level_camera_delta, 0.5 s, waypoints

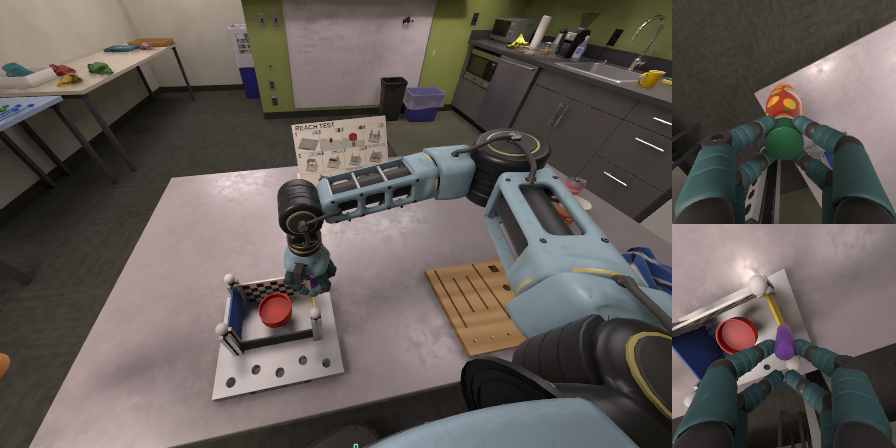R -52 462 278, 1 100 1, 98 -1 -20, 15, tips 18 -15 131, 19 17 131, -19 8 129, -19 -8 128. L -612 282 108, 0 100 0, 28 0 96, 16, tips 19 16 130, 19 -16 130, -19 -13 130, -19 12 130. Base. Camera 1428, 0 71 71, 100 0 0

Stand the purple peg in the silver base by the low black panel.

R400500400499482501485t500502499i500496498m500504501r500496502 L501497500500500500485t499475487i507536476m508528483r508471483 B500500500
